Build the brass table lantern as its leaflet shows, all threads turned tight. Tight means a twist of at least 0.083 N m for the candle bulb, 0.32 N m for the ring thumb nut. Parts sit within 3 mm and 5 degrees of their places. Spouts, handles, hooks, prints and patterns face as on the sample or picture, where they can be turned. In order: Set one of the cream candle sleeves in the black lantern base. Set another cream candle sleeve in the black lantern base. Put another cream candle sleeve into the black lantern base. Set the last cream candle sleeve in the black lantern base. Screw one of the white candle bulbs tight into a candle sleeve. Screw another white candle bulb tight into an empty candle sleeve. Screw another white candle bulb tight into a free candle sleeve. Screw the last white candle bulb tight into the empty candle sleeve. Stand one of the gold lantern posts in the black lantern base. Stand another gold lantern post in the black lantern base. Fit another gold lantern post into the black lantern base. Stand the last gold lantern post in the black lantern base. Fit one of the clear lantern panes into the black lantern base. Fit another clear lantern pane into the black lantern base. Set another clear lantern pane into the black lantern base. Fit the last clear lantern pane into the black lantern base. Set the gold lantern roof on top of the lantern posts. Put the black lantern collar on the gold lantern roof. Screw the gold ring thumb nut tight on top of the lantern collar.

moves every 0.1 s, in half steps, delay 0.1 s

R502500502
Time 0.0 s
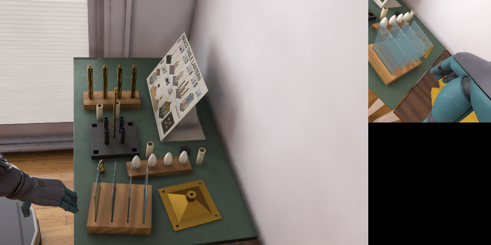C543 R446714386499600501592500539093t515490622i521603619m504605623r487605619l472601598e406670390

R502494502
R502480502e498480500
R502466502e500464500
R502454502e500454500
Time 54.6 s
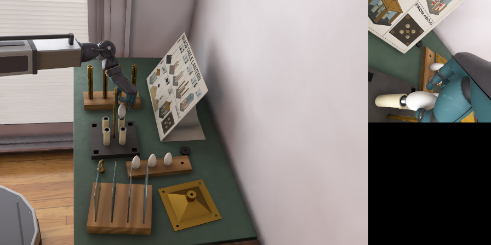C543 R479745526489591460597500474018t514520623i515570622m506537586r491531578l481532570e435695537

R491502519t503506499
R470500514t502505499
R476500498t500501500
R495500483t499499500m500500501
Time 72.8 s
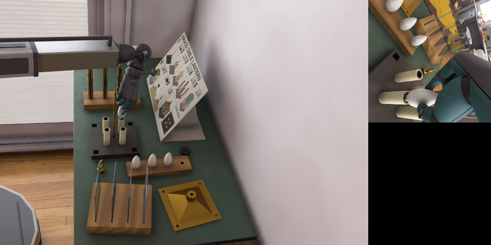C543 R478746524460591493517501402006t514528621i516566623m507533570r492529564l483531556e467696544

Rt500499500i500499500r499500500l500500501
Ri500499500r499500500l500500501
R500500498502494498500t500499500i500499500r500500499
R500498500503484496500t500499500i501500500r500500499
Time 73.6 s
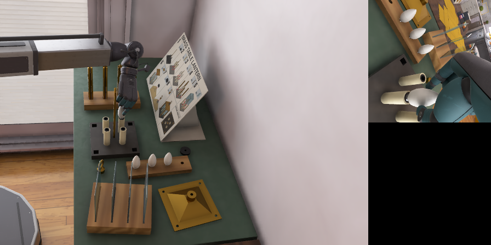C543 R478746524466593486543502410014t514523621i516570623m507533570r492529564l482531557e457695544

R498500500503458494500i499501500m500501506r500501506
R498500500503458494500m500502511l500501509
R498500502501458496500m500501505l500501505
R498500502499458496500m500500507r500501503
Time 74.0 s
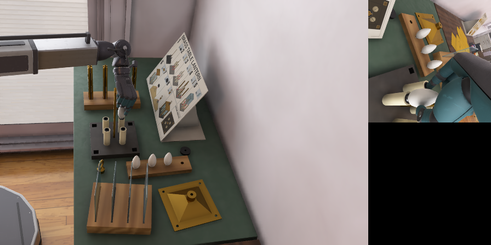C543 R477746524476594478570501428014t515524621i515572623m507534580r492530571l482531564e445695541

R498500500498458498500m499501505r499501503l500501502
R498500500498458498500m499502506r499501503l500501502
R498500502498458500500m500501503r499501503l500501502
R498500502496458501500m500501502r500501503l500501502
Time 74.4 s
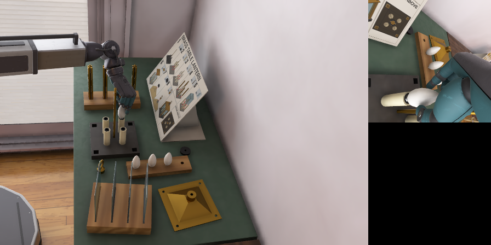C543 R477746524485594470589500455015t515524621i515572623m506535586r491531575l481532566e436695537

R498502500494458501500m500501501
R500502500494460501500r500500502l501500504
R500502500494462501500
R498500500493464503500l500500501
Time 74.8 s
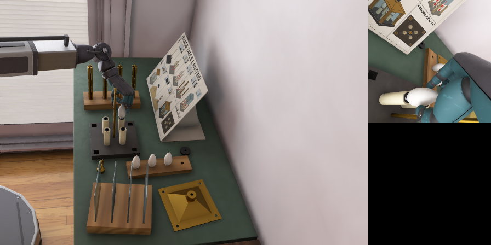C543 R477747524495592462599499484015t515524621i515572623m506536587r491532578l482532570e430696533

R498500500495474503500l500500501
R500500500498484502500
R502500498498492500500
R502500498500496500500
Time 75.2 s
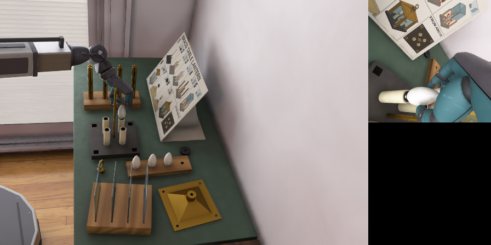C543 R477746524499591458600501499015t515524621i515572623m506536587r491532578l482532570e427696530

hold
hold
R502502498i500494500
Rt501504500i501491499
hold
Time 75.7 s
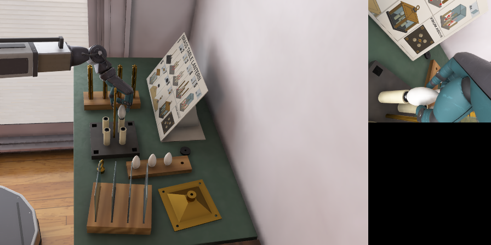C543 R477747524499591459600501500014t515524621i515568623m506536587r491532578l482532570e427696530

R502498500t500504501i500499500
Rt500499500
Rt501506498i501492499m500499498r500499498l501500499
Rt501513496i502484497m500498496r500499496l501499496
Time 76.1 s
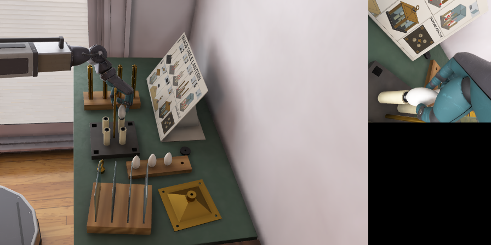C543 R477746524499591459600501500010t515527622i515567623m506536586r491531578l482532570e427696530

R502500498500502500500t502517495i503481496m500498496l502499496
R502500500500506500500m500498496r500499496l502499496
R500500500500512500500t501518494i503482495m500498496r500499496l502500496
R500502500500518500500m500499496r500499496l501499496
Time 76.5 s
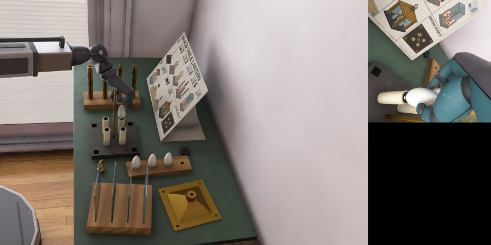C543 R477746524497591459600500495007t515527621i516565623m506533581r491530574l483531564e428696531

R502502500500522502500t502518494m501499496r500499496l501499496
R502500498500524502500m501499496r500499496l500499496
R502500498500526500500m500499496r500499496
R502500498500526500500t505518494m500499496r500499496l500501498
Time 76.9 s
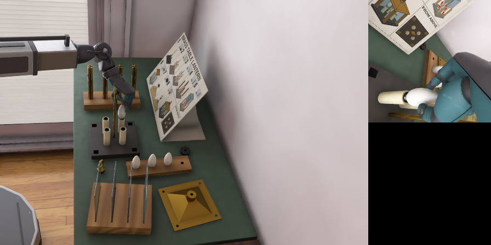C543 R477746524490591460597500477006t513528621i516565623m507532576r492529569l483530559e432696535

R502500498500524502500m500499496r500500496
R500500498500518502500
R500500498500512500500t507518494m500500497r500500496l500500499
R500500498500510500500
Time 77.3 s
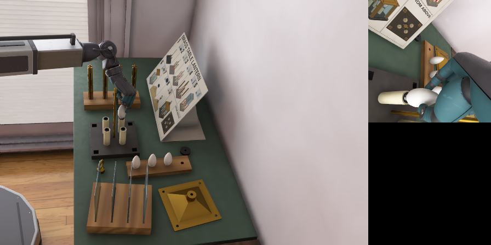C543 R477746524485591462593500464005t512528621i517565623m507531572r492529566l483531557e436696538

R500502498500510502500
R500500498500500500500
Rt508518494m500501499
hold
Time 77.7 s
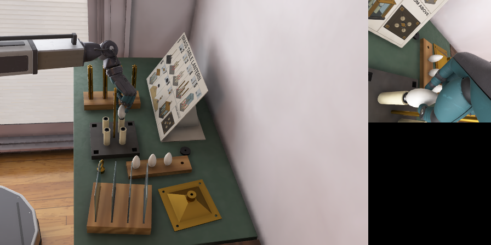C543 R477746524485591462593500463005t513528621i517564623m507532571r492528565l483531556e436696538

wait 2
Rt508518494i501484496
Rt504509498i500492499r500500499
R500502500t499500500i501500500r500500501
Rt500499500i501500500r499500500
R502500500t500499500i501500500r500500499
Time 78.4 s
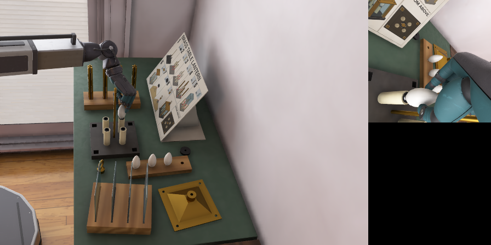C543 R477746524484591462593500462008t512527622i517566623m507533570r492528565l483531556e436696539

R502484498t501499500i500500499r500500499
R502466498t501498500i500501500
R502456498t501494500i500506500m500500502r500500501l500500502
R509456497502496502500t501492500i499510500m500500506r500501506l500499505
